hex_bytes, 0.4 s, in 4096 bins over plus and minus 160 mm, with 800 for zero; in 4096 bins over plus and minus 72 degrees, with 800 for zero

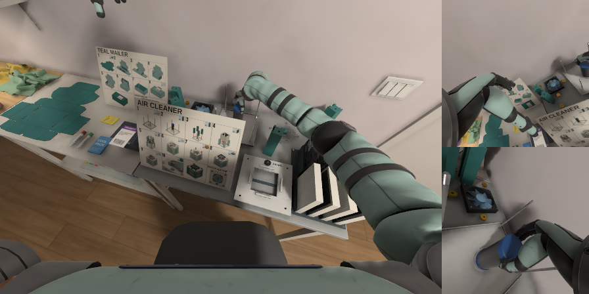R 88 486 562, 0 100 0, -24 0 97, 48, tips 13 9 104, 18 69 105, 4 69 106. L -221 88 413, 0 100 0, 0 0 -100, 81, tips 13 10 103, 18 -89 104, 3 -90 105. Base. Head 0 52. Camera 620, 0 82 57, 100 0 0

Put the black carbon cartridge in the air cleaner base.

8017F682B80080080098B800800800800800800800800800800800800800800800000800800800800800800800800800800800800800800
